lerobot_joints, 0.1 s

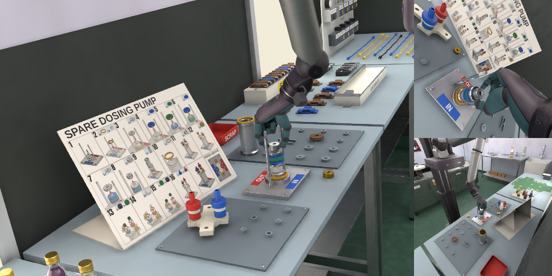R joints -24 81 -23 108 -8 -45 14, 489 -1 913, 5 -22 -97, 96 28 -1, 16, tips 17 25 124, 16 68 125, 6 43 67, -10 40 59, -22 40 54. Torso joints 971. Base. Camera -13 1120 1369, 50 -80 -32, -86 -49 -13
{"j1.pos": -23.7, "j2.pos": 81.3, "j3.pos": -22.6, "j4.pos": 108.2, "j5.pos": -7.8, "j6.pos": -44.8, "j7.pos": 13.9, "grip.pos": 17, "thumb_x.pos": 16.9, "thumb_y.pos": 24.6, "thumb_z.pos": 123.8, "index_x.pos": 15.6, "index_y.pos": 68.2, "index_z.pos": 125.0, "middle_x.pos": 6.2, "middle_y.pos": 43.0, "middle_z.pos": 67.2, "ring_x.pos": -9.6, "ring_y.pos": 40.1, "ring_z.pos": 59.2, "little_x.pos": -21.5, "little_y.pos": 39.9, "little_z.pos": 54.1, "t1.pos": 971.2, "forward.pos": 0.0, "left.pos": 0.0, "turn_left.pos": 0.0}

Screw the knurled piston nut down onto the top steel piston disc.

{"j1.pos": -12.9, "j2.pos": 81.8, "j3.pos": -26.4, "j4.pos": 102.0, "j5.pos": -47.9, "j6.pos": -56.4, "j7.pos": 18.5, "grip.pos": 14, "thumb_x.pos": 14.9, "thumb_y.pos": 27.6, "thumb_z.pos": 123.8, "index_x.pos": 14.6, "index_y.pos": 65.2, "index_z.pos": 125.0, "middle_x.pos": 6.2, "middle_y.pos": 44.0, "middle_z.pos": 74.2, "ring_x.pos": -9.6, "ring_y.pos": 40.1, "ring_z.pos": 66.2, "little_x.pos": -21.5, "little_y.pos": 38.9, "little_z.pos": 60.1, "t1.pos": 970.8, "forward.pos": 0.0, "left.pos": 0.0, "turn_left.pos": 0.0}
